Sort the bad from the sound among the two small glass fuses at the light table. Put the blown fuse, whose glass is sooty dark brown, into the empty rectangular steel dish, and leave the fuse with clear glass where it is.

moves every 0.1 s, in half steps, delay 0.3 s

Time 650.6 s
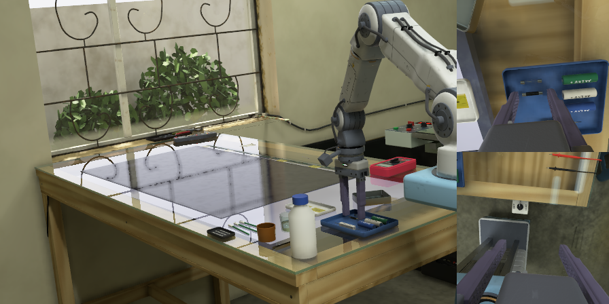C511 R662547654500600500582500557080e677461586 L568623648499600499557500418042e581503603

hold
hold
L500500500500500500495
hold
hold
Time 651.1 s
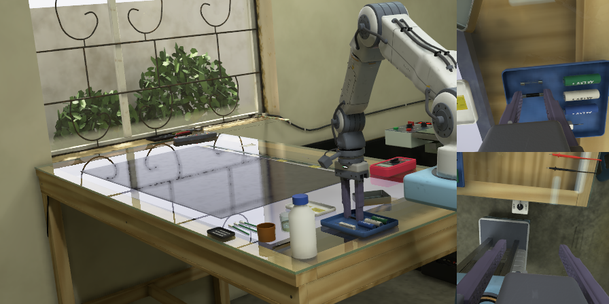C511 R662547654500600500582500557080e677461586 L568624648499600500557500418031e581503603

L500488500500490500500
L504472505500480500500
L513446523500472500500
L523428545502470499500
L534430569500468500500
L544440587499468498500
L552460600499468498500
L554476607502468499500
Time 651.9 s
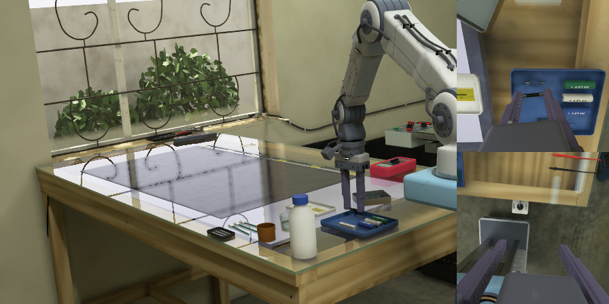C511 R662547654500600500582500557080e677461586 L569617651499600500567500426032e583500602

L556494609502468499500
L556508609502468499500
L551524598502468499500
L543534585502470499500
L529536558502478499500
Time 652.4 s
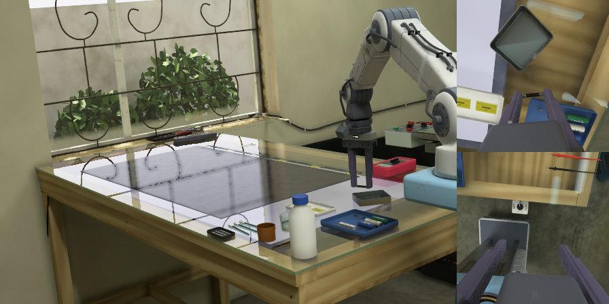C511 R662547654500600500582500557080e677461586 L579609670500600500582500442032e589508608

L519532536502488499504
L507520519
hold
L501504504
hold
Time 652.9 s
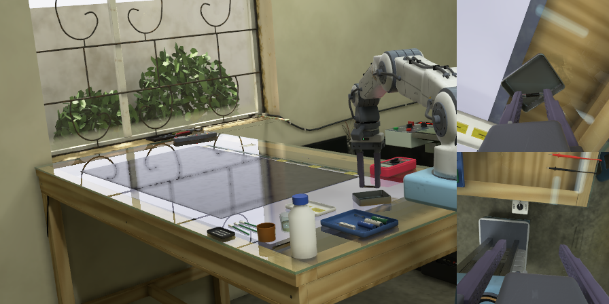C511 R662547654500600500582500557080e677461586 L586615685500600500591500458031e593531615

hold
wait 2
L499512498
L501524498
L501536498
L501536498
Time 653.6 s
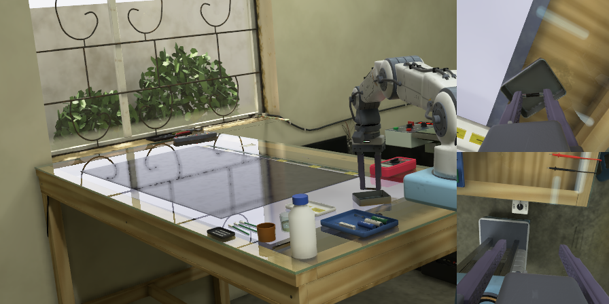C511 R662547654500600500582500557080e677461586 L587616686500600500591500458031e594533615

L502530499
L502522499
hold
L500506500
hold
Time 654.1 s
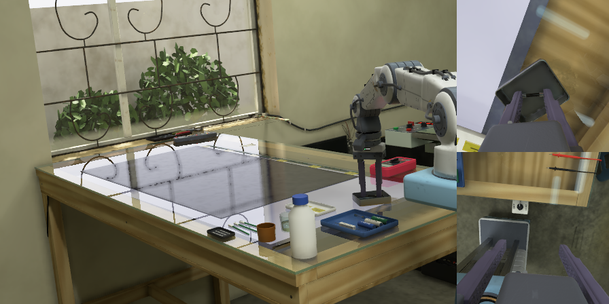C511 R662547654500600500582500557080e677461586 L587622686500600500591500458031e594536616

hold
hold
L500500500498500501511
hold
hold
hold
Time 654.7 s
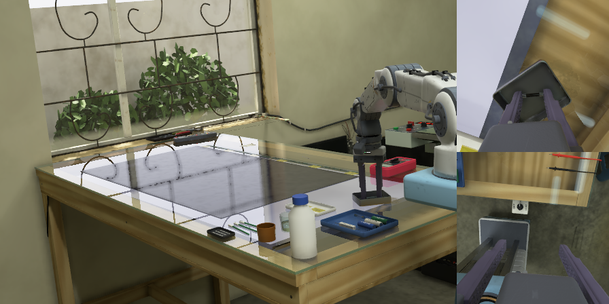C511 R662547654500600500582500557080e677461586 L587624686500600500591500458031e594538616

L499498498
L500484500
L500466500
L500440500
L500416500
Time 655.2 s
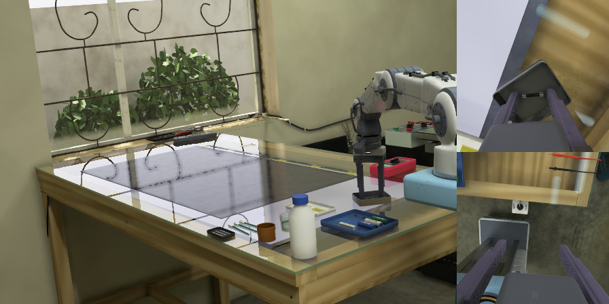C511 R662547654500600500582500557080e677461586 L587624686500600500591500458042e594539616

L500390500
L500378500500500500538
L500384500
L500402500
L500436500
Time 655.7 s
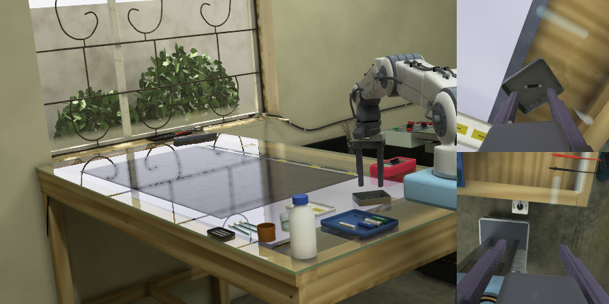C511 R662547654500600500582500557080e677461586 L587612686500600500591500458042e594530615

hold
L499488498
hold
hold
hold
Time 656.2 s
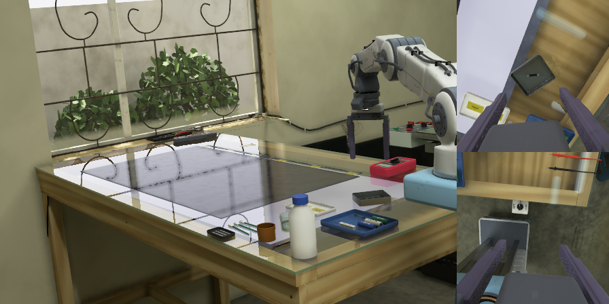C511 R662547654500600500582500557080e677461586 L587594686500600500591500458080e594523613

hold
hold
hold
hold
hold
